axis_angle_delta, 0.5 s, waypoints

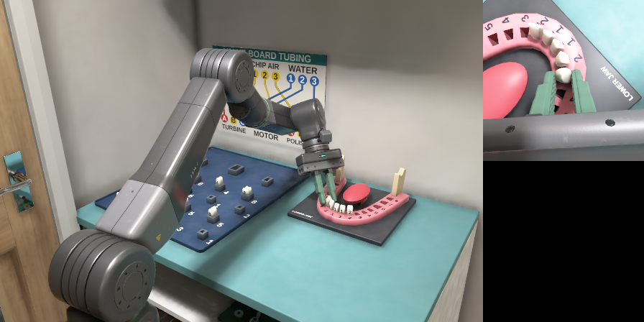R 676 -79 48, -34 -44 -83, -79 61 0, 18. Base. Camera -256 -512 595, 73 55 -40, 59 -81 -4

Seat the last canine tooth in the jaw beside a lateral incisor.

position: 0.0 0.0 0.5; rotation: 0.86 -0.19 -0.48 0.1; gripper: 3.3
base: 0.0 0.0 0.0
